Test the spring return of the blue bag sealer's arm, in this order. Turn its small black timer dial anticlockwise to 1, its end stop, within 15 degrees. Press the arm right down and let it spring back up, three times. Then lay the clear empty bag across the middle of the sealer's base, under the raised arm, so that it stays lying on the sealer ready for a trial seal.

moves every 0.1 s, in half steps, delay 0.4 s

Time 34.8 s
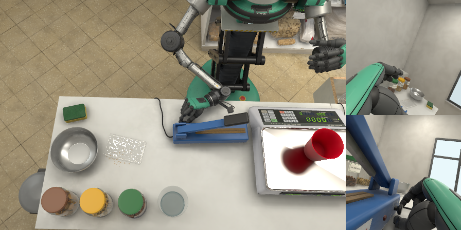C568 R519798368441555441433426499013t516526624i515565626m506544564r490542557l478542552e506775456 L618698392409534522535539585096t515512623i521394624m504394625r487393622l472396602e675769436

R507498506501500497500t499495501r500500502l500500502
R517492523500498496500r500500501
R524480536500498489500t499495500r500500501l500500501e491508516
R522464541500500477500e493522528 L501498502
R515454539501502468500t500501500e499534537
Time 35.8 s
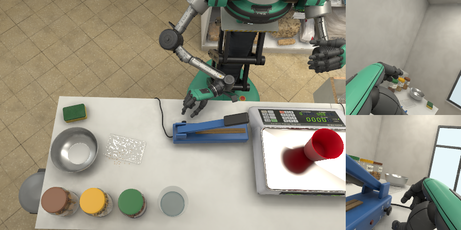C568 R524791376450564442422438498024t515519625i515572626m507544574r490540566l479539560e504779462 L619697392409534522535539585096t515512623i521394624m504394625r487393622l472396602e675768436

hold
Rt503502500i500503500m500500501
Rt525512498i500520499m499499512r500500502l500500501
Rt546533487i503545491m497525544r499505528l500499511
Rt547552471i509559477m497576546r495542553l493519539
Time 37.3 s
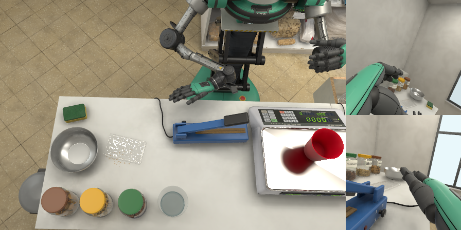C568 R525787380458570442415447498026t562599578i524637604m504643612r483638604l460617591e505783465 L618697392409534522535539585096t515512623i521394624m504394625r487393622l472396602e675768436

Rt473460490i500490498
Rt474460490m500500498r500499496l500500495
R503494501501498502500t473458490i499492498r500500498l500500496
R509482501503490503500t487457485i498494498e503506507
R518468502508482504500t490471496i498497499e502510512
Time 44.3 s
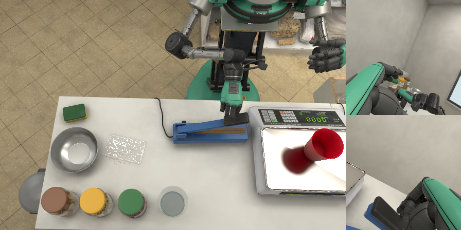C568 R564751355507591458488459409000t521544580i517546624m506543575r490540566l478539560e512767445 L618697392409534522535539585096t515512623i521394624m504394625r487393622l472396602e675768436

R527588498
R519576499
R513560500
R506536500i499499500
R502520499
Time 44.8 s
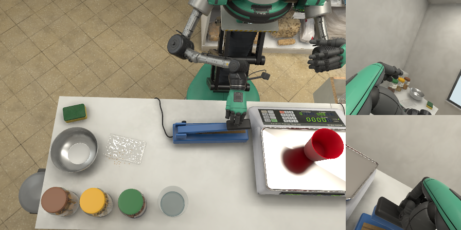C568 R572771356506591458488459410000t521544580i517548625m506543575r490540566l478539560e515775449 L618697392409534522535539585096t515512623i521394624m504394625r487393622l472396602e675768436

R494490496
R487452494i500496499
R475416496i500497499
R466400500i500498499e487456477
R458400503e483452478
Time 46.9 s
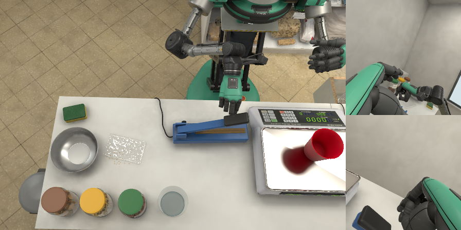C568 R561741356506591458488459409000t521544586i517553626m506543578r490540567l478539560e512762443 L619697392409534522535539585096t515512623i521394624m504394625r487393622l472396602e675768436

Rt499489498m500518500l498537495
Rr500512498l500515494
R498500501t500502501i500497501m500500499r500503499l502491503
R480506499498500501500t500508501i500489501m500491500r500494499l501491504
R457512495496502501500t500512501i500485501m500488500r500489499l501495503
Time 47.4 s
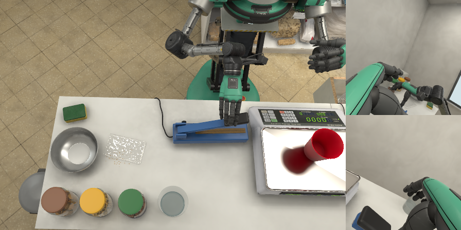C568 R561741355506591458488459409096t515490624i520603625m504600626r488598623l471595607e512762443 L619697392409534522535539585096t515512623i521394624m504394625r487393622l472396602e675768436

R433516491494506502500t500512501i500489500m500488500r500489500l500497502
R417520490495506504500i500489500m500488500r500488500l500490502
R406524488493508505500i500488500m500488500r500488500l500489501
R401528488493508505500t500503498i500489500m500488500r500488500l500489500e452506548
R397528487491508505500t500507499i500495500m500495500r500495500l500496500
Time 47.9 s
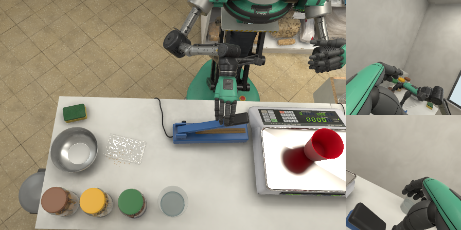C568 R555743354505590457487458410081t515497624i521592625m504595625r488595621l472594607e510763445 L619697392409534522535539585096t515512623i521394624m504394625r487393622l472396602e675768436

R395526488491508505500t500510500i500496500m500495500r500495500l500497500
R397528487493508505500t500511500m500496500r500496500
R396528485493508505500t500502500i500497500m500498500r500497500
R396528485491508505500t500500499i500499500m500499500
R398530485491508505500t500503500
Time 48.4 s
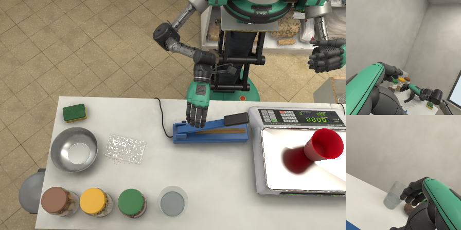C568 R533749351499588452484452414056t515507624i521578626m504579625r488579622l472579609e499765456 L619697392409534522535539585096t515512623i521394624m504394625r487393622l472396602e675768436

R401532486491508505500t500506500i500498500m500499500
R400534484493510505500t500501500i500501500
R401538481493508505500t500501500i500501500e489496517
R401540481493508505500t500501500e492498512
R403544481491508505500e498502505
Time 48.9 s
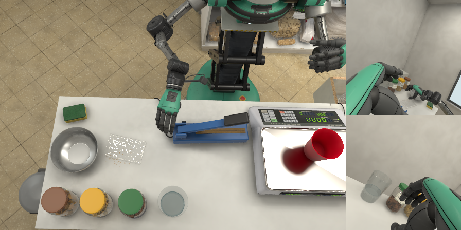C568 R503757346491583446480445419044t515516624i521575626m504576625r488576622l472578609e491766466 L618697392409534522535539585096t515512623i521394624m504394625r487393622l472396602e675768436

R405548480491508505500
R407546479493508505500
R407548479493508505500
R411550478493508503500
R416556476493506503500
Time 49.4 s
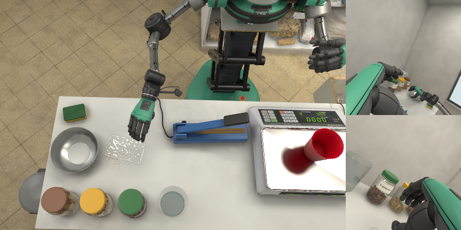C568 R476768341484579441477439424042t515518624i521575626m504575625r488576622l472578609e489766470 L618697392409534522535539585096t515512623i521394624m504394625r487393622l472396602e675769436

R435560475495504504500
R455562476497504503500
R475556479
R487546483
R495524491
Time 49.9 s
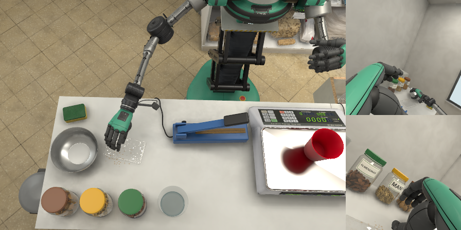C568 R453781335478575438474434429041t515519624i521575626m504575625r488576622l472578609e492765464 L618697392409534522535539585096t515512623i521394624m504394625r487393622l472396602e675768436

R495506498
hold
hold
R502502499
R502510499
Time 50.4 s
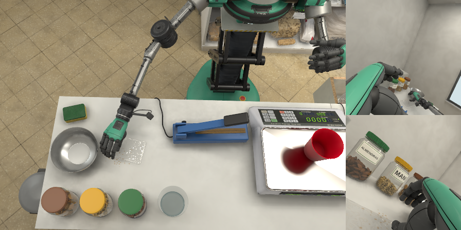C568 R448793331477574437474433430041t515519624i521575626m504575625r488576622l472578609e496759455 L619697392409534522535539585096t515512623i521394624m504394625r487393622l472396602e675768436

R502518499
R500522500
R500520500
R498514501
R500508500500500500500
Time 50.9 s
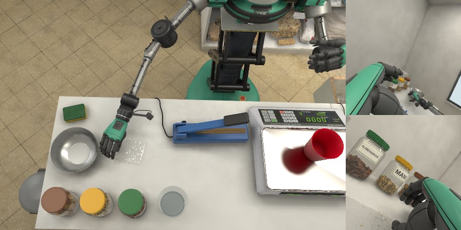C568 R448794331477574438474433430041t515519624i521575626m504575625r488576622l472578609e496758454 L618697392409534522535539585096t515512623i521394624m504394625r487393622l472396602e675768436

Rt499496501
R500504500
Rt499495501
Rt500494500
hold
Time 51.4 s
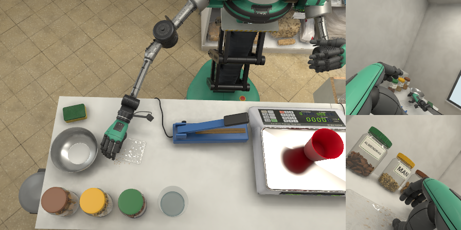C568 R448797331477574437474433431038t515522624i521575626m504575625r488576622l472578609e498756452 L619697393409534522535539585096t515512623i521394624m504394625r487393622l472396602e675768436

Rt499493500
Rt499492501
R503508501503500501500
R556594513529486521500t499492501
R578594514530486523500t499491501
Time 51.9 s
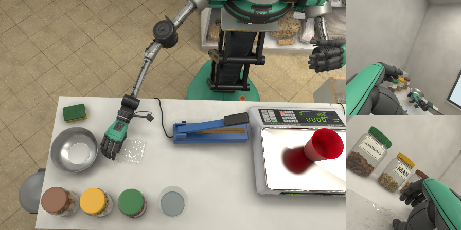C568 R448797331477574437474433431039t515521624i521575626m504575625r488576622l472578609e498757452 L619697392409534522535539585096t515512623i521394624m504394625r487393622l472396602e675768436

R536522516508506504500t503476504
R445444536480534482500t505465509 L493504488
R409444560478544481500t507463507
R424472576486540490500t508467502 L493500494
R465500571493528498500t507480499 L500496506
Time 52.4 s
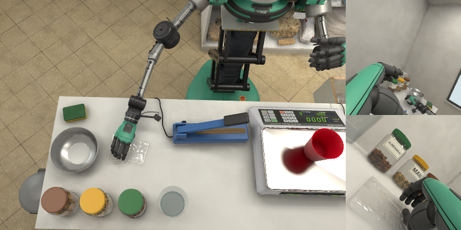C568 R456803333473578443485438423014t507546616i521575626m504575625r488576622l472578609e498764455 L619697394409534522535540585096t515512623i521394624m504394625r487393622l472396602e675768436

R489508562498524501500t505487499
R491510557503524501500t501490499
R490510553503522501500t498493500 L498502494
R487510552503522501500t496496500
R486508554503524501500t495498500 L495500498
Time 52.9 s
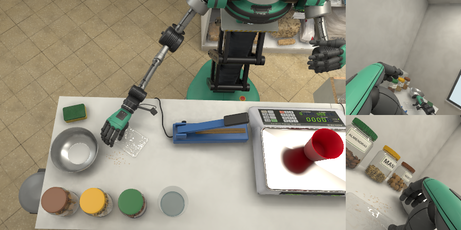C568 R446795346465574442460433438051t520509625i521575626m504575625r488576622l472578609e504782465 L619697393409534522535539585096t515512623i521394624m504394625r487393622l472396602e675768436

R487506556503524501500t494498500
R489504557500522500500t494499500
R489504557500522500500t495500500
R489504555503522501500t497502500
R491504555503522501500t498502500
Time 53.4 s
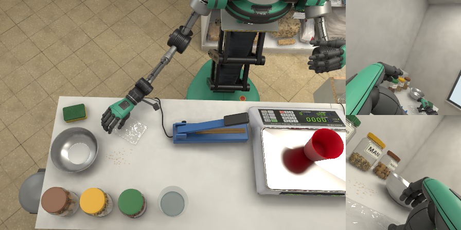C568 R444795359454574451449433446049t518511625i521575626m504575625r488576622l472578609e514792470 L618698392409534522535539585096t515512623i521394624m504394625r487393622l472396602e675769436

R491502555500522500500t499503500
R492502554500518500500t500503500
R492502554503516501500t501503500
R494502551503514501500t502503500
R493502550500512500500
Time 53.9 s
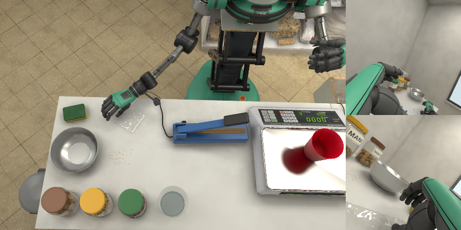C568 R442795372447574459441433455046t513514625i521575626m504575625r488576622l472578609e522798474 L619697392409534522535539585096t515512623i521394624m504394625r487393622l472396602e675769436

R495504544500508500500
R495504538500506500500
R497504531
R496504525500502500500
Rt500498500
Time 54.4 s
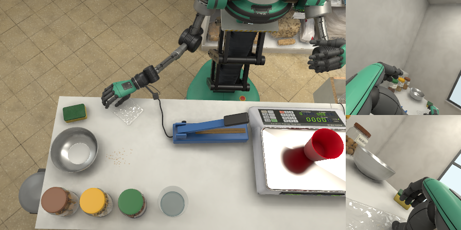C568 R439796387442574467435433464042t515518625i521575626m504575625r488576622l472578609e528802478 L619697392409534522535539585096t515512623i521394624m504394625r487393622l472396602e675768436

R500502504
hold
Rt499496500
hold
Rt499495500
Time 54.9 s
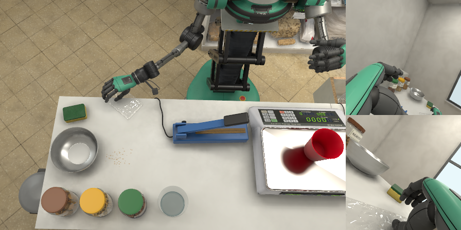C568 R439796393441574468434433465039t516521624i521575626m504575625r488576622l472578609e529804483 L619697392409534522535539585096t515512623i521394624m504394625r487393622l472396602e675769436

hold
Rt499495500
Rt499495500
hold
Rt499495501
Rt499494501
hold
hold
hold
hold
hold
Rt499494501
hold
hold
Rt499493500
hold
hold
hold
hold
hold
hold
hold
Rt499493501
hold
hold
hold
hold
Rt499493500
hold
hold
hold
hold
hold
Rt500493500
hold
hold
hold
hold
hold
hold
hold
hold
hold
hold
Rt499493501
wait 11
Rt500493500
hold
hold
hold
hold
hold
Rt499493500
hold
hold
hold
hold
hold
hold
Rt499494501
hold
hold
hold
hold
hold
hold
hold
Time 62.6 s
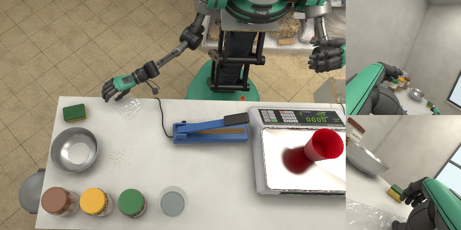C568 R439796393441574468434433465042t515518624i521575626m504575625r488576622l472578609e529804483 L619697392409534522535539585096t515512623i521394624m504394625r487393622l472396602e675769436

hold
hold
Rt499494500
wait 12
Rt499495500
hold
hold
R500498500
R501494502496494506500t499495501e489502521
R503490503492488514500
R505486507490482519500
R504480509487476522500t500499500
R504480511488472524500t500503500
R504482511490470525500t501504500
R503486514492470524500
R502488516494468524500
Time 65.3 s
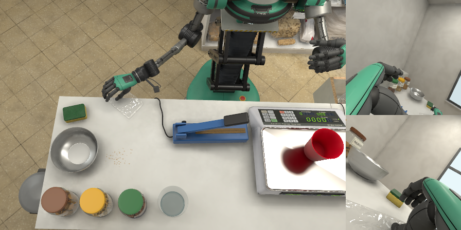C568 R439795393439569463440428464045t514515625i521575626m504575625r488576622l472578609e528805489 L618697392409534522535539585096t515512623i521394624m504394625r487393622l472396602e675769436

R501492519496466523500
R499494520499466520500
R496498523500466517500
R495498526502464516500
R493498526504462516500
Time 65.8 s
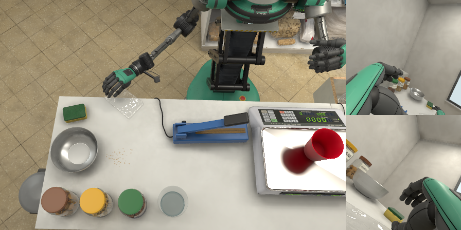C568 R440790396439550439470414459042t515518625i521575626m504575625r488576622l472578609e521803505 L619697392409534522535539585096t515512623i521394624m504394625r487393622l472396602e675769436

R493498526505462513500
R491498527505462509500
R489498528504460505500e452450514
R489498528503460501500
R487500528504460499500
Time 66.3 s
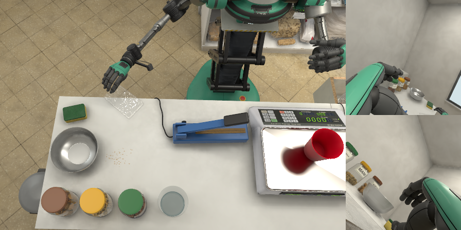C568 R440788402454541422499411454042t515518625i521575626m504575625r488576622l472578609e506793520 L618697392409534522535539585096t515512623i521394624m504394625r487393622l472396602e675769436

R486500525502460495500
R487500522504460492500
R488500519505462490500
R487502518503464486500
R485504518500466483500
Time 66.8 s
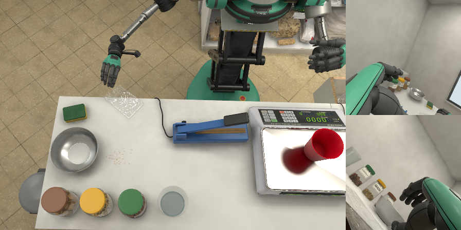C568 R438788408482543411519413454042t515518625i521575626m504575625r488576622l472578609e494780524 L618697392409534522535539585096t515512623i521394624m504394625r487393622l472396602e675769436

R484504521497470480500
R484504525489482476500
R485504523482492475500
R490506519481498477500
R494504513483500483500
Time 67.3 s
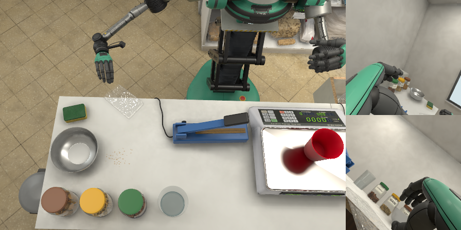C568 R436789414517544412525411461042t515518625i521575626m504575625r488576622l472578609e484770511 L618697392409534522535539585096t515512623i521394624m504394625r487393622l472396602e675769436

R498504505490502491500
R500502500
hold
hold
R500500500 L500500500
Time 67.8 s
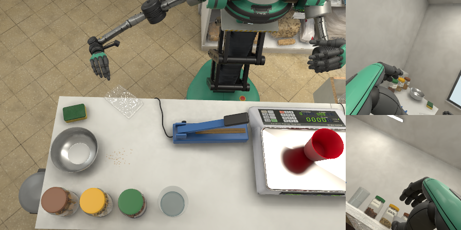C568 R433789419531526409509404475042t515518625i521575626m504575625r488576622l472578609e483770495 L618697392409534522535539585096t515512623i521394624m504394625r487393622l472396602e675769436

R500510500e499510503 L499510498e513510501
R500528500e498526505 L501528497e526526501
R499546498502500499500e498542501 L501548497e530544500
R499552498e498546494 L501552497e528550500
R499550498e498544490 L499550498e528548500
R500544500e497542499 L500542500e527542498
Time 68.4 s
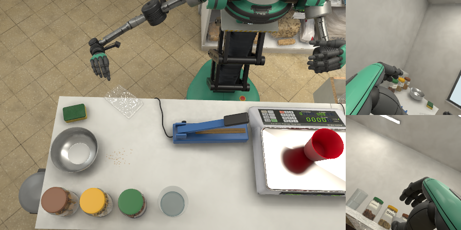C568 R433791419531525408508403477042t515518625i521575626m504575625r488576622l472578609e484771494 L618699392409534522535539585096t515512623i521394624m504394625r487393622l472396602e676769436

R500530500e496540518 L501528504e525532493
R501510502498500501500e496524525 L502510506e521514492
L502498506
hold
hold
